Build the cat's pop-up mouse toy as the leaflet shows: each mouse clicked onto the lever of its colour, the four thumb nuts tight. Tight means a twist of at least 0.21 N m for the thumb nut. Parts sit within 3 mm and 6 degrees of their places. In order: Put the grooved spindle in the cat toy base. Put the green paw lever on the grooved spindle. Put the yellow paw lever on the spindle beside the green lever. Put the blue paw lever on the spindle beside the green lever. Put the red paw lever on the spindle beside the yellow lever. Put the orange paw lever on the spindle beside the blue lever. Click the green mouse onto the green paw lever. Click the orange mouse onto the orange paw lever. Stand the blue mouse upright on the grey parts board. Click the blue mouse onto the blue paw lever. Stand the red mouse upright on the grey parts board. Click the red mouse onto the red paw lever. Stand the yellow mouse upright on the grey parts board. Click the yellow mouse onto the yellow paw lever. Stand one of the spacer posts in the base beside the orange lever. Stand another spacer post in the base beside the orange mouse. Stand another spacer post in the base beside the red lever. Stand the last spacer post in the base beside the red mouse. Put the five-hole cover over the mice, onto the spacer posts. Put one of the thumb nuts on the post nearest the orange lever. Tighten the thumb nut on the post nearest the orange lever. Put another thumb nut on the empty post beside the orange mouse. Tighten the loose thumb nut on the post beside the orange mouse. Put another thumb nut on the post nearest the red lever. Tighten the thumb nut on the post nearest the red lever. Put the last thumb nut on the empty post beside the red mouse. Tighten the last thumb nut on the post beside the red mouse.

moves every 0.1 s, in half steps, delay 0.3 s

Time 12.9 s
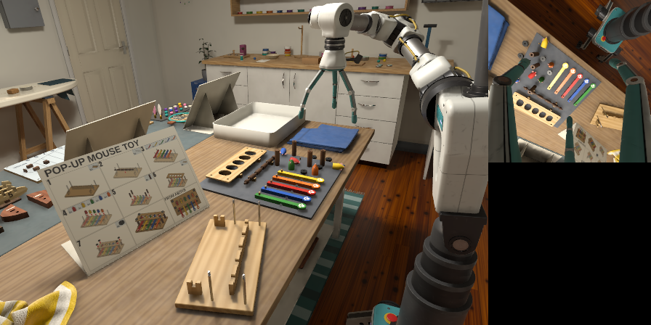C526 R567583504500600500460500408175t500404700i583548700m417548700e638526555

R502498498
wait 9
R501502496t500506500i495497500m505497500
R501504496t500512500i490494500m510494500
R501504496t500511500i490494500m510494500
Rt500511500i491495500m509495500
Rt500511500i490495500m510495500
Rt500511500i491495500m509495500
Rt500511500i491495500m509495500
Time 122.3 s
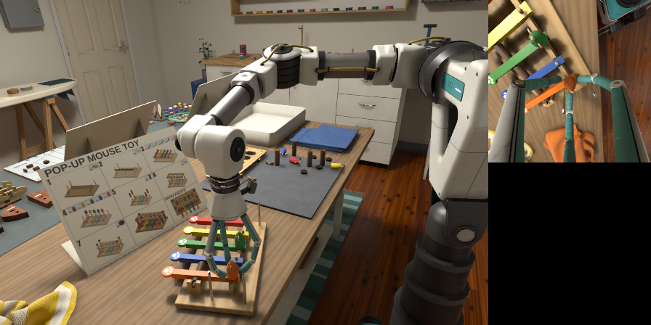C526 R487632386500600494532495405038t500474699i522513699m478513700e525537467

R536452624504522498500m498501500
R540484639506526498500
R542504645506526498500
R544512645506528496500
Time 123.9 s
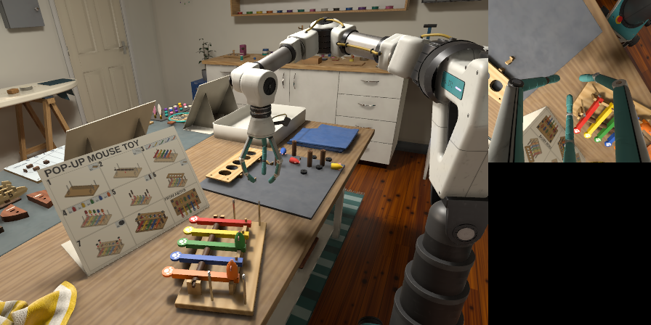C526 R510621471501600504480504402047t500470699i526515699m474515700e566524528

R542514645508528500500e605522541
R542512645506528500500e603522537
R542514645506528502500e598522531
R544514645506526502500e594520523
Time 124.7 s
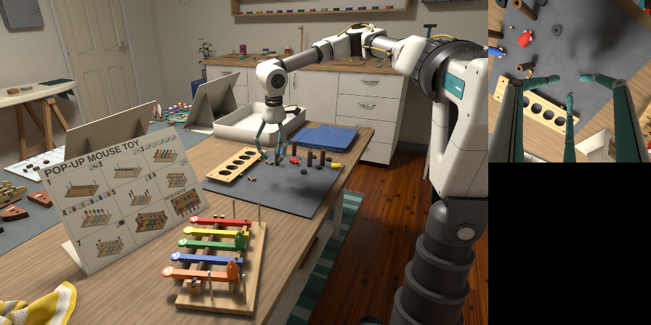C526 R524626520502600509451509413047t500470699i526515699m474515700e601530544

R542512645508526502500
R542514645508526502500
R542522643506526504500
R540530635506524504500
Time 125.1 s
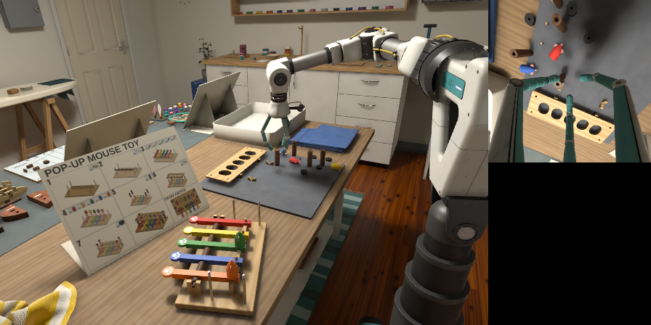C526 R531629545503599512438511422047t500470699i526515699m474515700e614534545

R531542604506520504500
R521550566
R512538532e488502502
hold
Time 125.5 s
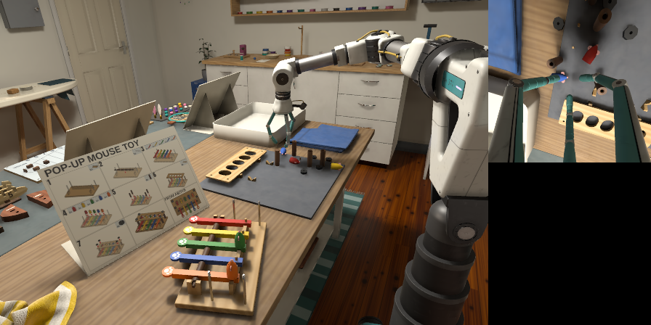C526 R537633569503599514427512432047t500470699i526515699m474515700e620537546

hold
R502498498
hold
hold
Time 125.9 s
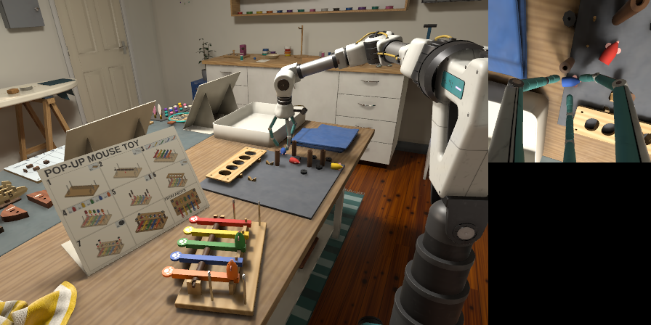C526 R539640576503599516425513435047t500470699i526515699m474515700e620537546

hold
hold
R502494496
hold
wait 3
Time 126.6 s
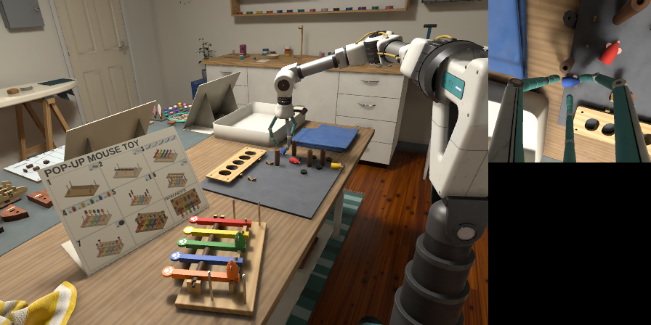C526 R539640576503599516425513435047t500470699i526515699m474515700e620537546

R498514496500502500500
R498530496
R498544496
R500544498502502500500
R500532498
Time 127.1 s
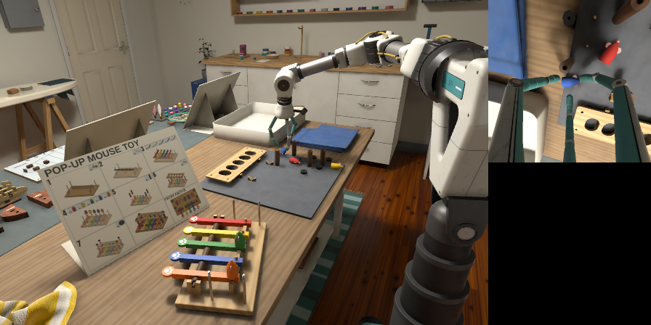C526 R539641575503599516425513436047t500470699i526515699m474515700e620537546

hold
hold
R502498496
hold
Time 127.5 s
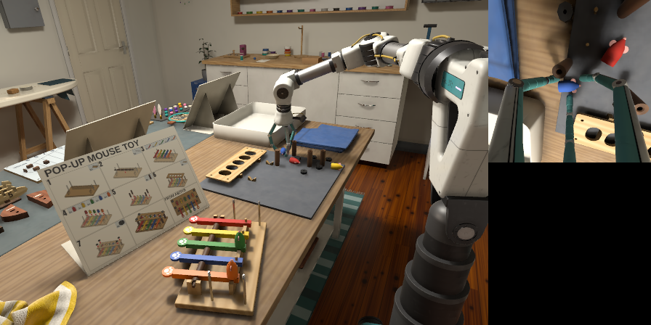C526 R538648576504599517424513436047t500470699i526515699m474515700e616538546

hold
Rt500505500i495497500m505497500
R502496498t500510500i490495500m510494500
Rt500501500i498499500m502499500
Rt500504499i495497498m506497498
Rt500504500i497498500m504498500
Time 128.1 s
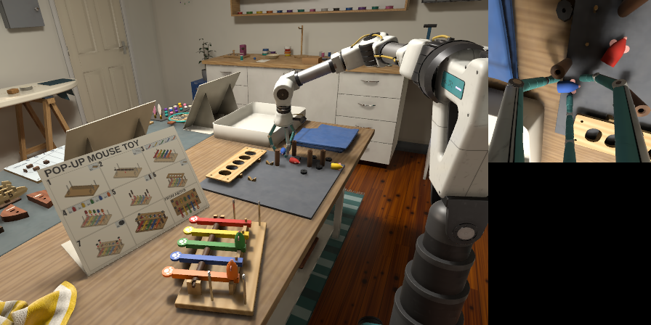C526 R538648575503599517424513436041t500473699i523513699m477514700e616538546

Rt500503501i497498501m503498501
Rt500499500i500500501m501499500
Rt500501499i497499499m505497498
Rt500502499
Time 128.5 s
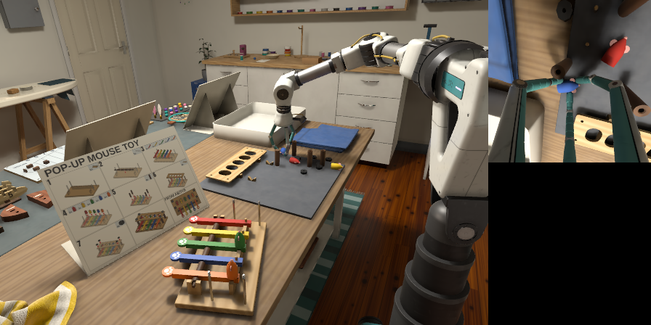C526 R538648576503599517424513436029t500478699i518510699m482511699e616538546

Rt500505499i495497498m505497498
hold
hold
Ri496498499m506496499
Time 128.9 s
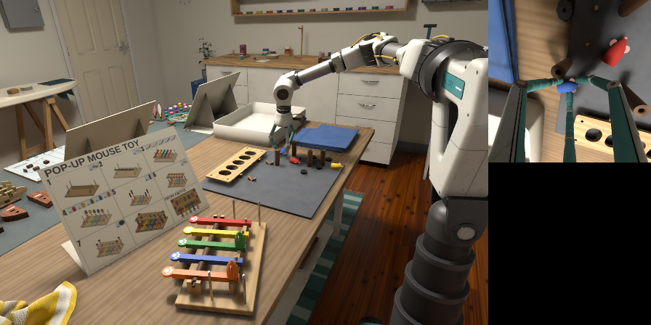C526 R538648576503599517424513436028t500478699i517510699m483510699e616538546

R502486496
R502464496
R502432498
R502398498
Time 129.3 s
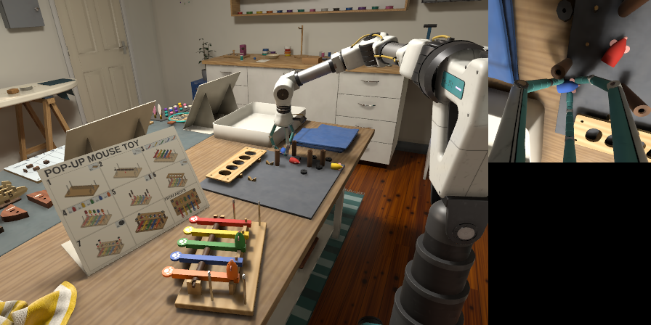C526 R538648576503599517424513436027t500479699i517509699m483510699e616538546

R500378484492498498500
R497378458480496496500
R491406424466492492500
R489450396454488491500
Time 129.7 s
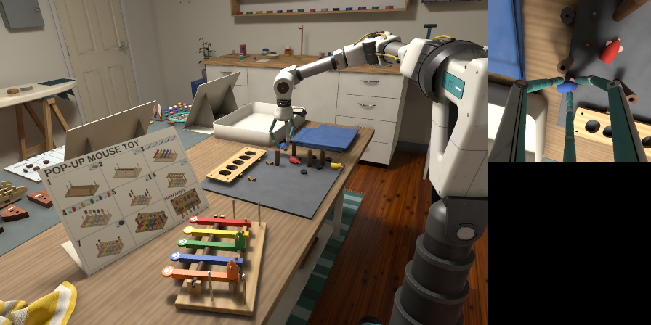C526 R538639576503599517424513436027t500479699i517509699m483510700e619537546

R484488378444484491500
R484514368438484491500
R484524366436484493500
R484528364436484495500i496499499e442514497
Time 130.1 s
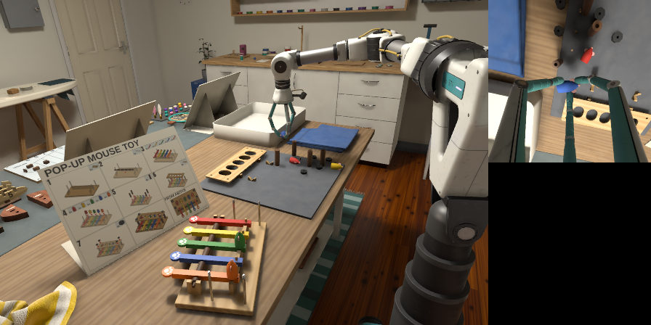C526 R537623565505600501427505432027t500479699i517509699m483510700e620536546

R484530364436486497500e444522495
R484532364434486499500
R484534364434488501500
R484534364434488503500
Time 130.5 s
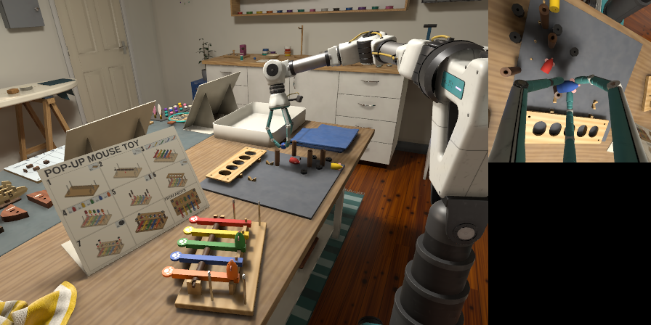C526 R535627541512594468433483427027t500479699i517509699m483510700e612537545

R486540364436490503500
R486548366438492503500
R490558386448494503500
R493562420464496502500
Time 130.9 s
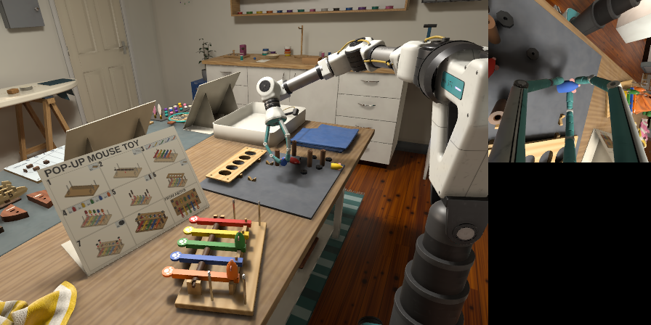C526 R532631517517576437439458433027t500479699i517509699m483510700e603543544

R497556454480498502500
R500542478490500502500
R502526492
hold
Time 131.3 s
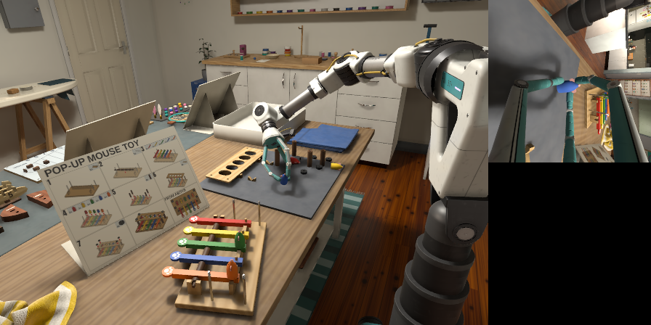C526 R530639496520553418442439446027t500479699i517509699m483510700e593554541

hold
hold
hold
Rt500503499i497500499m504497498
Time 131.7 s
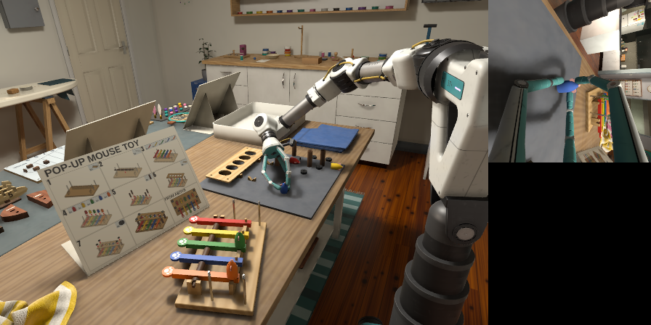C526 R530645494519549415443436449027t500479699i517509699m483510700e591559539

Rt500501500i499500500m502499500
Rt500499500i501500500m499500500
Rt500498500i501500500m499500500
Rt500498500i502501500m499501500
Rt500498500i503502500m498501500
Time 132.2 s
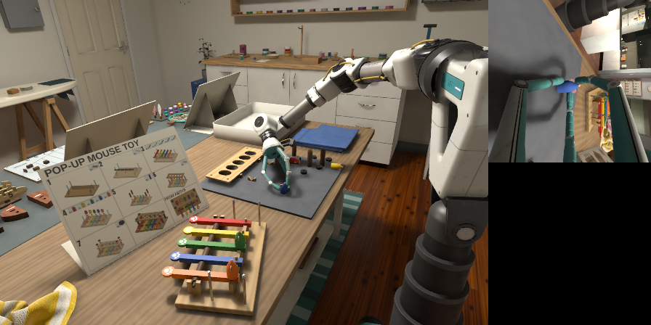C526 R530645494519550415443436449028t500479699i517510699m482511700e591559539

Rt500498500i503502500m497502500
hold
Ri501501500
Ri501501500
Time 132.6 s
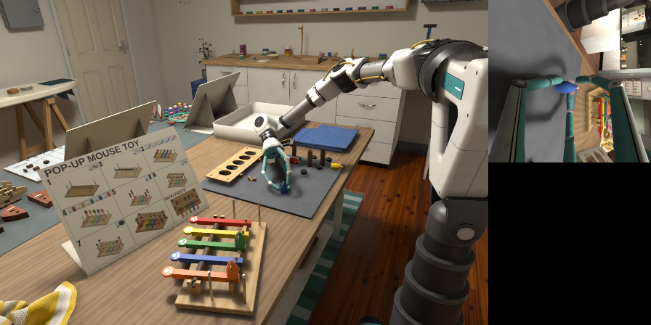C526 R530645494519550415443436449034t500476699i520511699m480512700e591559539

R502496496
hold
R500490498502500500500t500496500i503502500m497501499
R500476502510500502500
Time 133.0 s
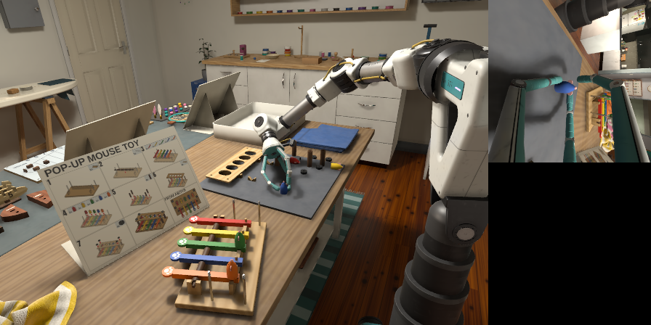C526 R530645494519550415443436449037t500475699i522512699m478513700e591559539

R500460504520500506500t500500501i500500501m500500499e522456516
R502452502544500509500i499499500m501499500
R502454494568500515500
R502460486586500519500
R502468478594500521500
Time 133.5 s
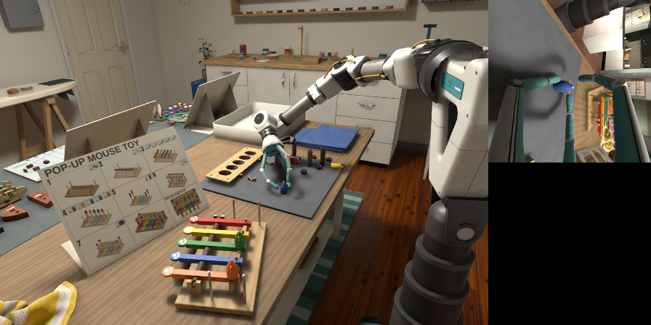C526 R530642495519554418443438446043t500472699i524514699m476514699e593556540

R500476476594500523500
R500482476592500523500
R500486482578500521500
R498488486562500515500
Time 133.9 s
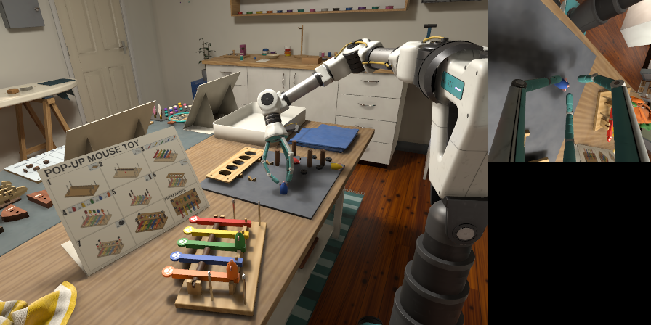C526 R530638495513584448448461424040t500474700i523513699m477513699e603542544

R498490492538500509500e468476492
Re480484494
R502496500508500502500
R502498500
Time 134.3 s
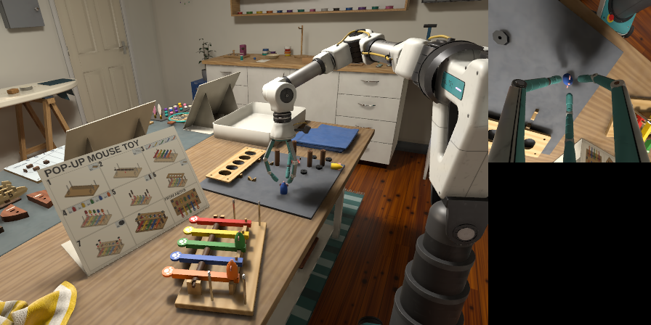C526 R529637495501600495451496413040t500474700i523513699m477513699e598533543

hold
hold
R502498498500484500500
R502498498500462500500
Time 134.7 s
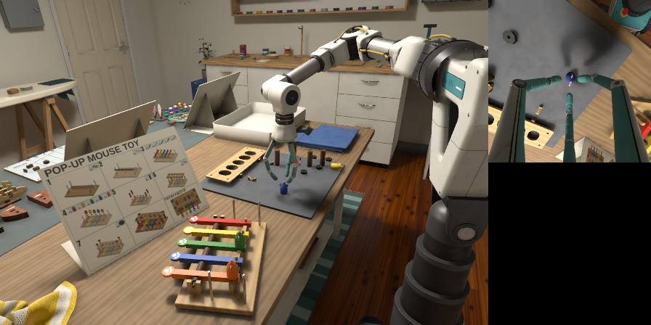C526 R529637495500600500451500413040t500474700i523513699m477513699e597532543

R502498496500436500500
R502496496500414500500
R502496496500400500500e502498500
R502496496500392500500
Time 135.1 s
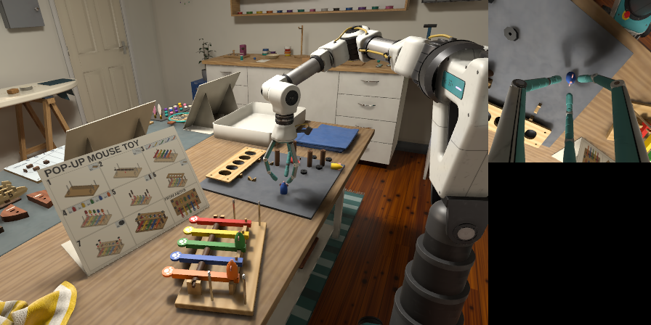C526 R529637495500600500458500409040t500474700i523513699m477513699e597532543

R502498496500390500500
R502498496502390500500
R502498498502390500500
R502498496500390500500e504498502
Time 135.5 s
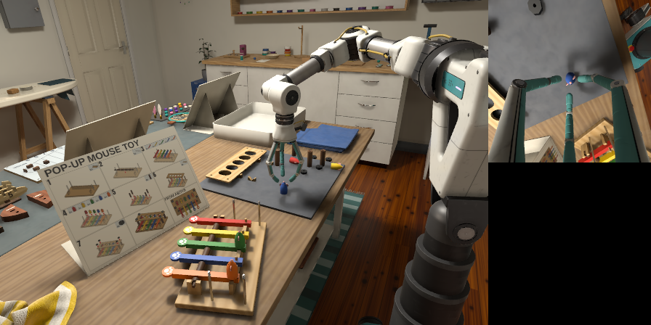C526 R529637495500600500509500400040t500474700i523513699m477513699e597532543

R502498496500388500500
R502498496500388500500
R502498496500390500500
R502496498500394500500e502496500
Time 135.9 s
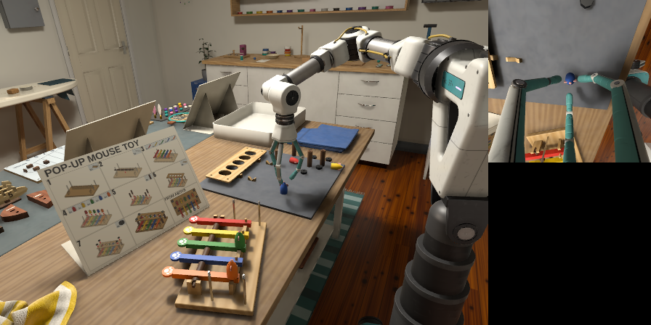C526 R529637495500600500566500425040t500474700i523513699m477513699e597532543

R502498498502410500500
R500496498502428500500
R500498496500454500500
hold
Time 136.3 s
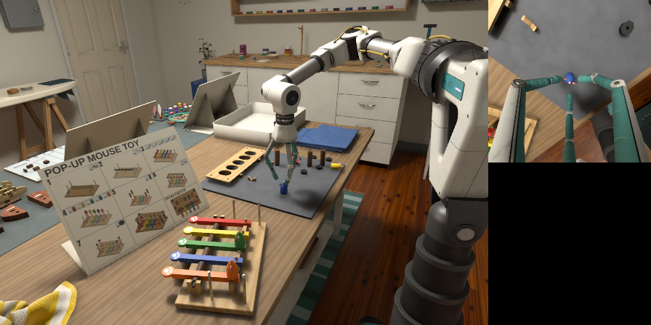C526 R529637495500600500598500478040t500474700i523513699m477513699e597532543

hold
hold
hold
hold
